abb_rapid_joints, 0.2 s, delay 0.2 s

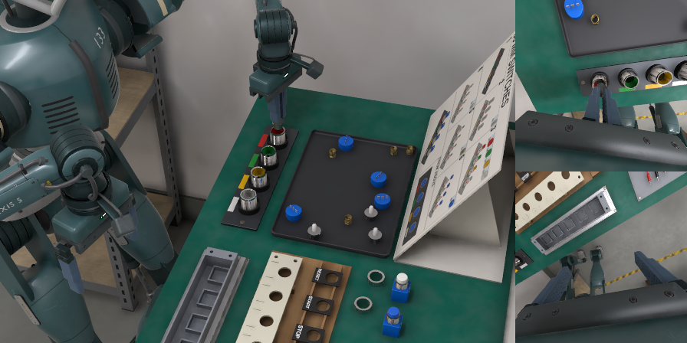R joints 107 59 -84 116 108 -104 60, 379 -243 240, 0 0 -100, 0 -100 0, 110. L joints 62 85 -65 134 86 -90 46, 309 322 89, 1 0 -100, -7 -100 0, 7. Torso joints 388. Base. Camera 1076 -783 1195, -44 58 -68, 82 57 -4
T_ROB_R: MoveAbsJ [107.4,59.0,-84.2,116.2,107.7,-104.3,60.0], vmax, fine, tool0;
T_ROB_R: g_MoveTo 110.0;
T_ROB_L: MoveAbsJ [62.4,84.6,-65.2,134.5,85.7,-89.6,45.6], vmax, fine, tool0;
T_ROB_L: g_MoveTo 6.9;
Set_torso [388.4];
Set_base [0.0,0.0,0.0];

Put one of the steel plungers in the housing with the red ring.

T_ROB_L: MoveAbsJ [61.7,85.5,-65.6,134.9,85.3,-88.7,45.2], vmax, fine, tool0;
T_ROB_L: g_MoveTo 7.1;
